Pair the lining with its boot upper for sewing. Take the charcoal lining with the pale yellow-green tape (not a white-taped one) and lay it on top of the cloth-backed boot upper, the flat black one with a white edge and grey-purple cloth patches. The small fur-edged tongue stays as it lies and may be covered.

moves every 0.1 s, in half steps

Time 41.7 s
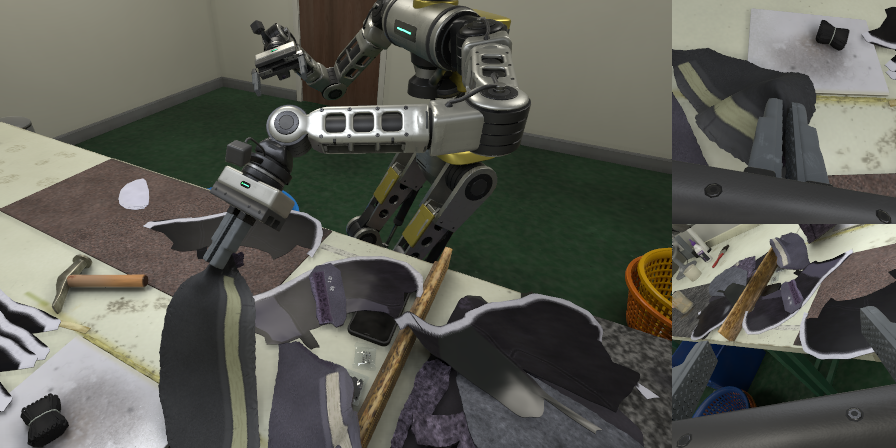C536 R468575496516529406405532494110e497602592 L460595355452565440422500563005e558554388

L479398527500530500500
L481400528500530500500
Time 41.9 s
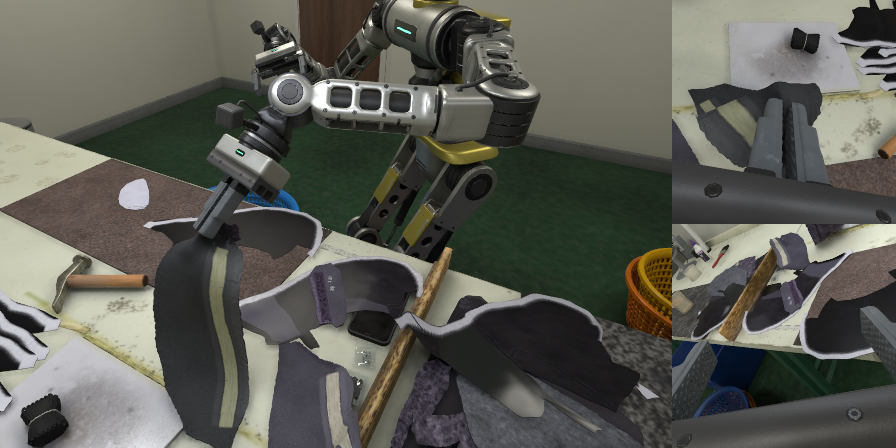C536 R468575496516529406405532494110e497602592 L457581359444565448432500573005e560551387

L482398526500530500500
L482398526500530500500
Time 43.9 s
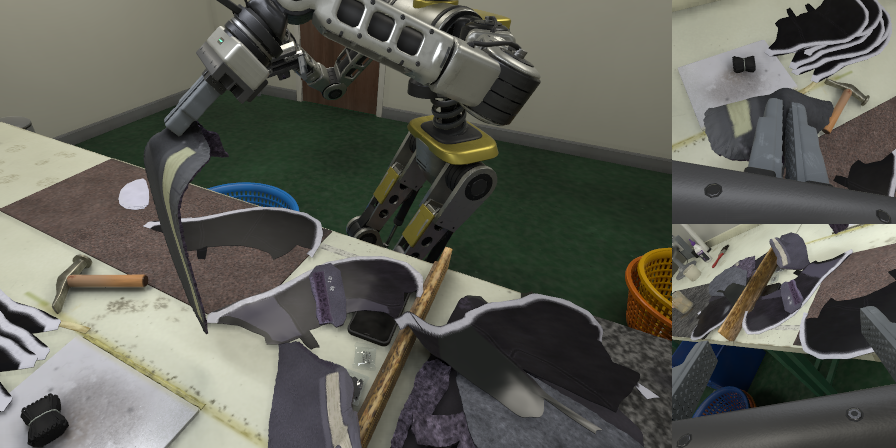C536 R468575497516529406405532494110e497602592 L452550367430564468458500591005e557542388

hold
hold
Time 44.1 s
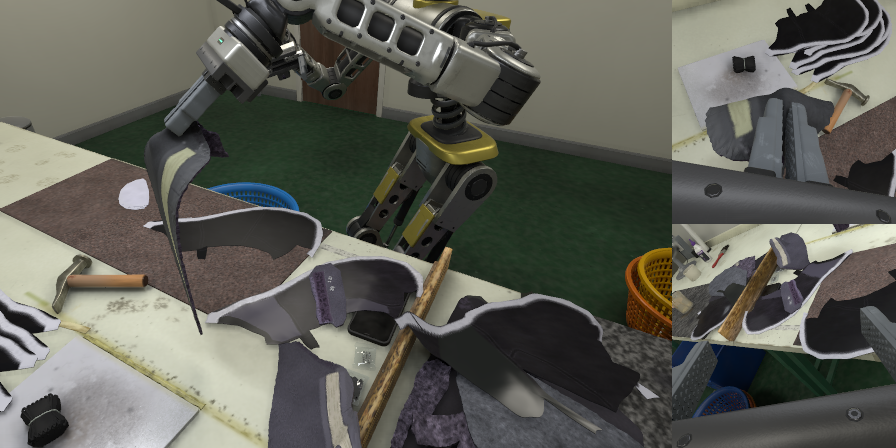C536 R468575497516529406405532494110e497602592 L452550367430564468458500591005e557542388

hold
hold
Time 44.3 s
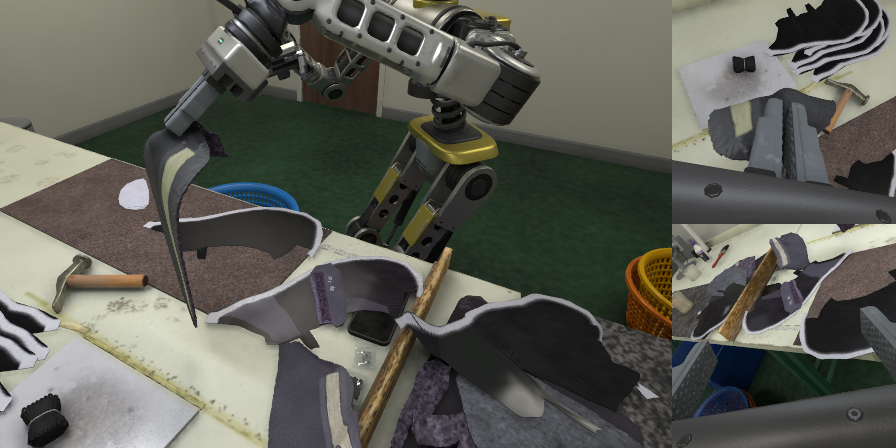C536 R468575497516529406405532494110e497602592 L452550367430564468458500591005e557542388

hold
hold
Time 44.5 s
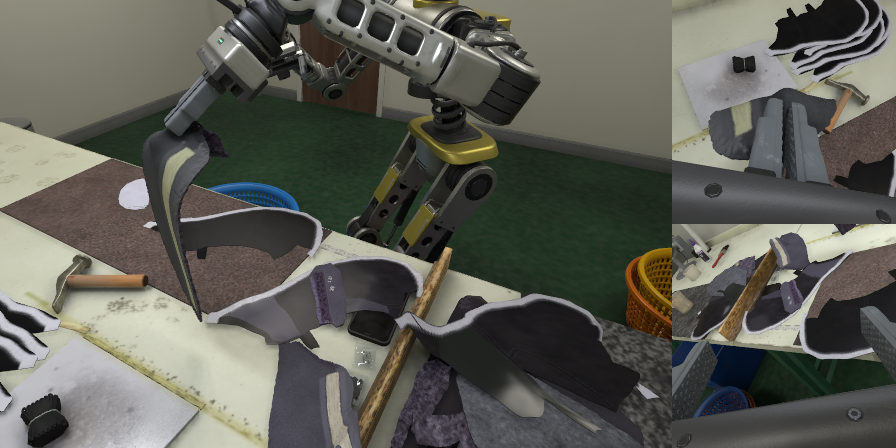C536 R468575497516529406405532494110e497602592 L452550367430564468458500591005e557542388

hold
hold
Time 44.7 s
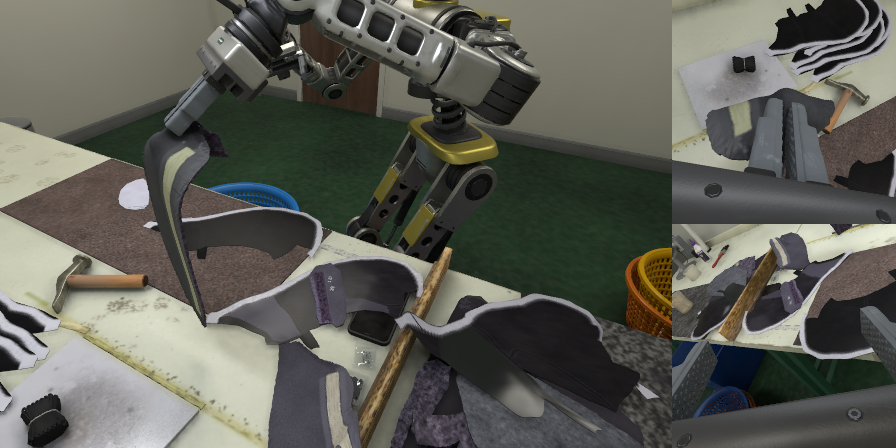C536 R468575497516529406405532494110e497602592 L452550367430564468458500591005e557542388

hold
hold
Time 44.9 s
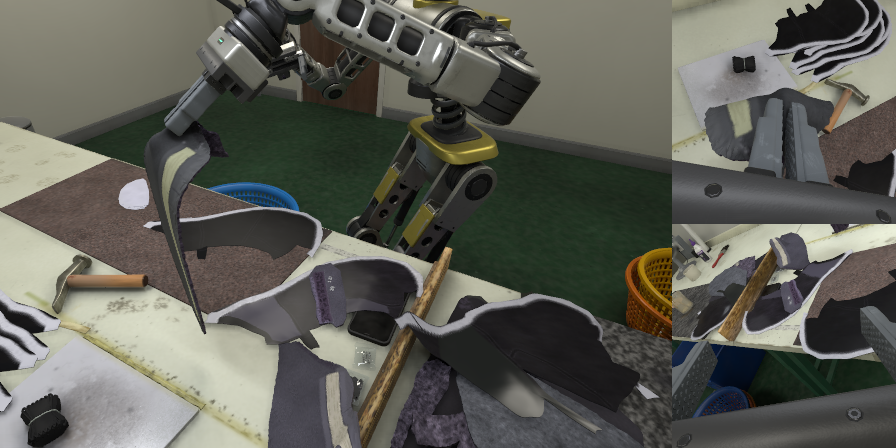C536 R468575497516529406405532494110e497602592 L452550367430564468458500591005e557542388

hold
hold
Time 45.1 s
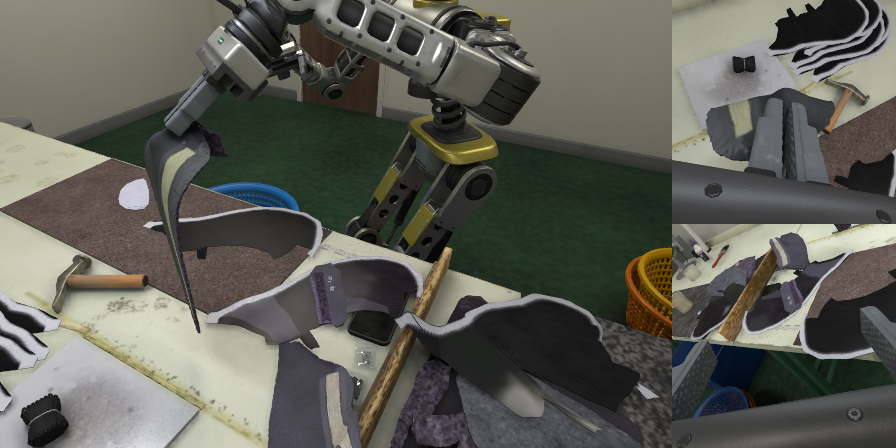C536 R468575497516529406405532494110e497602592 L452550367430564468458500591005e557542388

hold
hold
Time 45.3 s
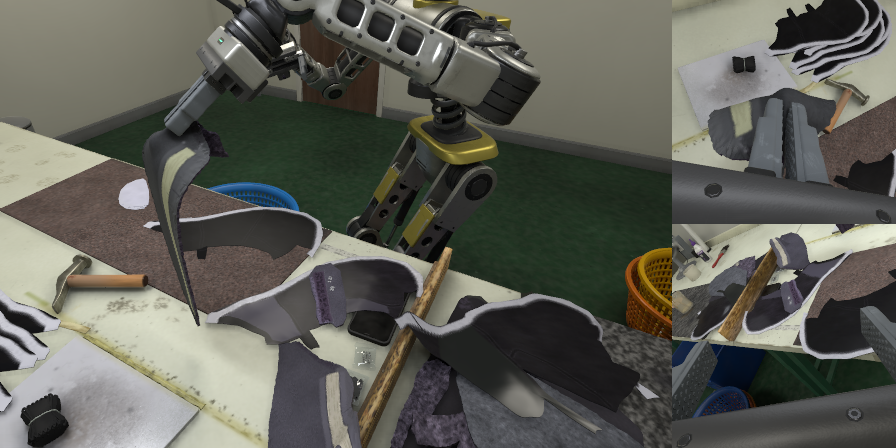C536 R468575497516529406405532494110e497602592 L452550367430564468458500591005e557542388

hold
hold
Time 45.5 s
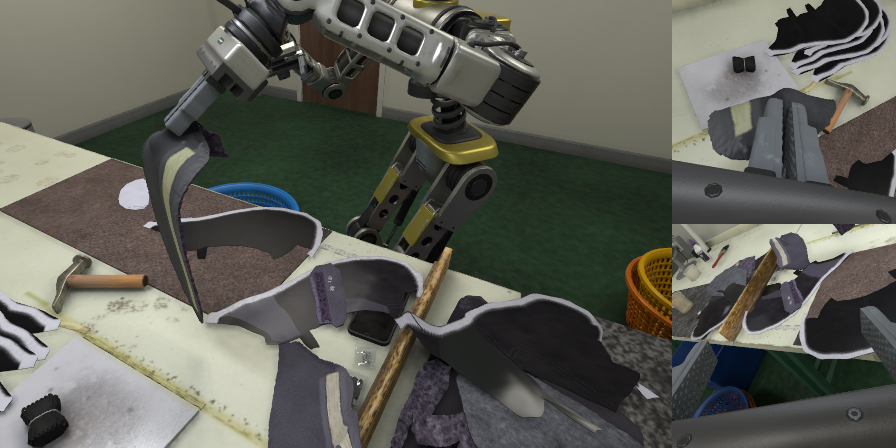C536 R468575497516529406405532494110e497602592 L452550367430564468458500591005e557542388

hold
hold
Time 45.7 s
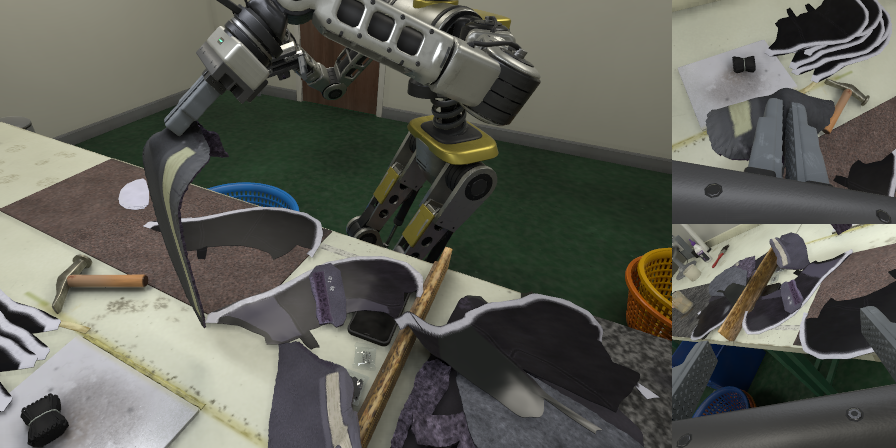C536 R468575497516529406405532494110e497602592 L452550367430564468458500591005e557542388

hold
hold
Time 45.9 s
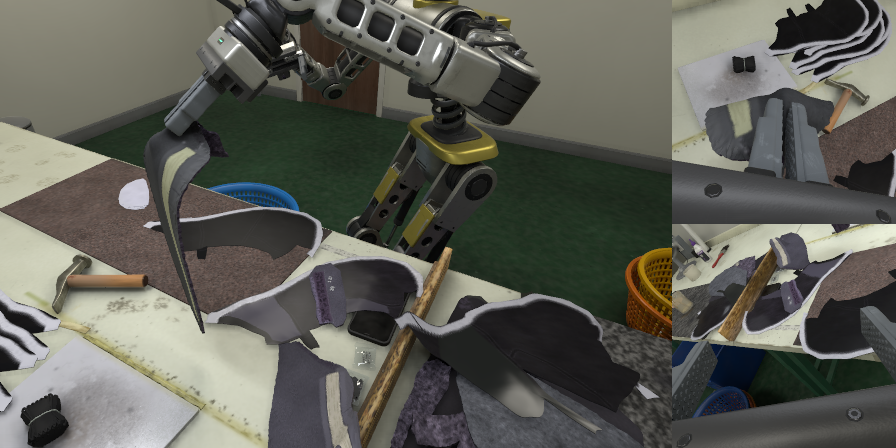C536 R468575497516529406405532494110e497602592 L452550367430564468458500591005e557542388

hold
hold
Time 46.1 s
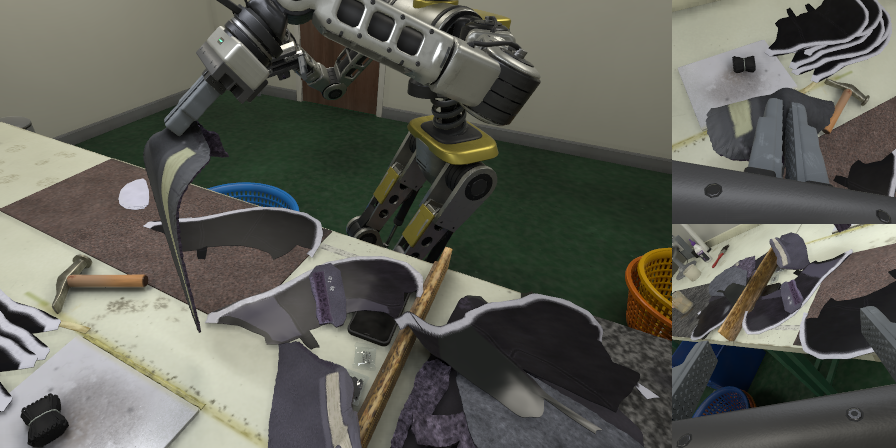C536 R468575497516529406405532494110e497602592 L452550367430564468458500591005e557542388

hold
hold
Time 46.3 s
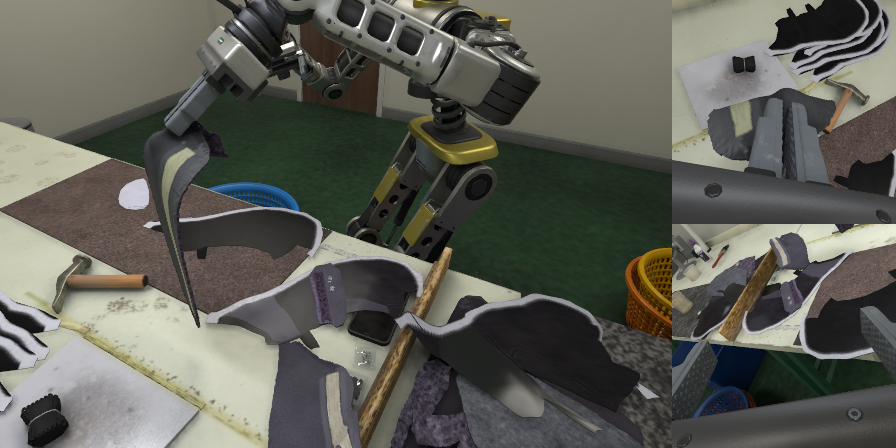C536 R468575497516529406405532494110e497602592 L452550367430564468458500591005e557542388

hold
hold
